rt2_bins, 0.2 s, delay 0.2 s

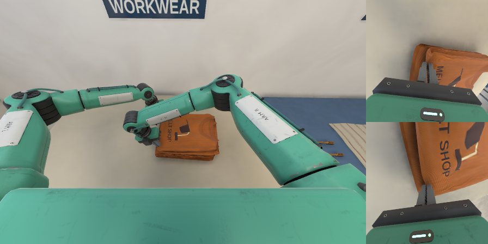R 431 136 90, 0 -32 -95, 1 -95 32, 3. L 617 125 92, 0 -31 -95, 1 -95 31, 4. Base. Head 0 53. Camera 131 2 683, 60 0 -80, 0 -100 0

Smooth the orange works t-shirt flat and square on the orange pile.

0 128 132 128 128 128 128 242 128 132 128 128 128 128 255 128 128 128 128 128
